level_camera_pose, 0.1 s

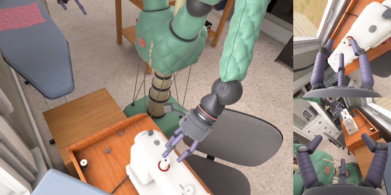R -262 424 869, 56 27 -79, -82 0 -58, 102. L 117 566 274, -49 80 -35, -18 30 94, 52. Camera 1629, 6 76 65, 100 -7 0
R435606467556527421418500442102 L529642318451580465482530594052

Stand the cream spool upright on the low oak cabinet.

R434606467556527421418500442102 L527648317
